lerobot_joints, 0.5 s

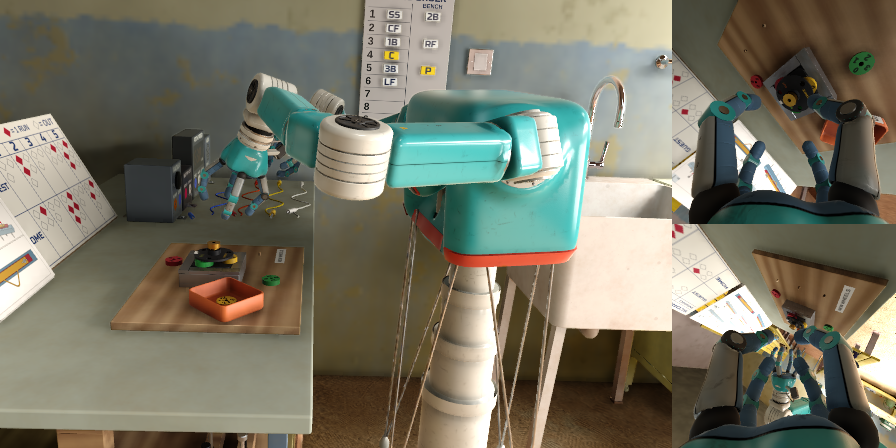R joints 35 61 -18 140 63 -66 -60, 427 -173 194, 58 59 -57, -67 73 8, 35, tips 0 -24 123, 24 0 123, 0 24 123, -24 0 123. L joints 83 44 -60 102 -106 82 -103, 521 83 167, 36 -21 -91, -93 -8 -35, 70, tips 0 42 123, 41 0 124, 0 -42 123, -41 0 123. Torso joints 380. Base. Camera 457 1114 431, -13 -95 -28, -99 12 5
{"right_j1.pos": 34.8, "right_j2.pos": 60.9, "right_j3.pos": -17.7, "right_j4.pos": 139.7, "right_j5.pos": 63.4, "right_j6.pos": -66.1, "right_j7.pos": -59.9, "right_grip.pos": 28, "right_thumb_x.pos": 0.0, "right_thumb_y.pos": -24.1, "right_thumb_z.pos": 123.5, "right_index_x.pos": 23.9, "right_index_y.pos": 0.0, "right_index_z.pos": 123.5, "right_middle_x.pos": 0.0, "right_middle_y.pos": 24.2, "right_middle_z.pos": 123.3, "right_ring_x.pos": -24.2, "right_ring_y.pos": 0.0, "right_ring_z.pos": 123.2, "left_j1.pos": 82.6, "left_j2.pos": 43.5, "left_j3.pos": -60.0, "left_j4.pos": 102.2, "left_j5.pos": -106.2, "left_j6.pos": 82.4, "left_j7.pos": -103.3, "left_grip.pos": 56, "left_thumb_x.pos": 0.0, "left_thumb_y.pos": 41.6, "left_thumb_z.pos": 123.3, "left_index_x.pos": 40.8, "left_index_y.pos": 0.0, "left_index_z.pos": 123.6, "left_middle_x.pos": 0.0, "left_middle_y.pos": -41.9, "left_middle_z.pos": 123.1, "left_ring_x.pos": -41.4, "left_ring_y.pos": 0.0, "left_ring_z.pos": 123.3, "t1.pos": 380.3, "forward.pos": 0.0, "left.pos": 0.0, "turn_left.pos": 0.0}

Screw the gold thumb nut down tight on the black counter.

{"right_j1.pos": 34.8, "right_j2.pos": 60.9, "right_j3.pos": -17.7, "right_j4.pos": 139.7, "right_j5.pos": 63.4, "right_j6.pos": -66.1, "right_j7.pos": -59.9, "right_grip.pos": 27, "right_thumb_x.pos": 0.0, "right_thumb_y.pos": -23.4, "right_thumb_z.pos": 123.5, "right_index_x.pos": 24.0, "right_index_y.pos": 0.0, "right_index_z.pos": 123.5, "right_middle_x.pos": 0.0, "right_middle_y.pos": 24.4, "right_middle_z.pos": 123.2, "right_ring_x.pos": -23.8, "right_ring_y.pos": 0.0, "right_ring_z.pos": 123.2, "left_j1.pos": 78.4, "left_j2.pos": 51.8, "left_j3.pos": -56.1, "left_j4.pos": 123.1, "left_j5.pos": -121.7, "left_j6.pos": 79.4, "left_j7.pos": -81.4, "left_grip.pos": 56, "left_thumb_x.pos": 0.0, "left_thumb_y.pos": 41.6, "left_thumb_z.pos": 123.4, "left_index_x.pos": 41.2, "left_index_y.pos": 0.0, "left_index_z.pos": 123.7, "left_middle_x.pos": 0.0, "left_middle_y.pos": -42.0, "left_middle_z.pos": 123.1, "left_ring_x.pos": -41.4, "left_ring_y.pos": 0.0, "left_ring_z.pos": 123.4, "t1.pos": 380.3, "forward.pos": 0.0, "left.pos": 0.0, "turn_left.pos": 0.0}
